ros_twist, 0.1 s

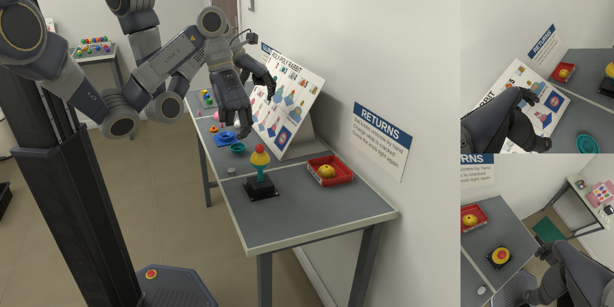R 360 82 253, -22 22 -95, 66 -69 -31, 70, tips 15 4 124, 24 89 125, 7 90 125, -10 40 66, -21 39 60. L 376 376 209, 0 0 -100, -100 -4 0, 74, tips 15 -2 124, 24 -91 125, 7 -91 125, -10 -40 66, -21 -39 59. Base. Camera 525 -624 613, -21 82 -53, 98 20 -7

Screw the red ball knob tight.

finished: true
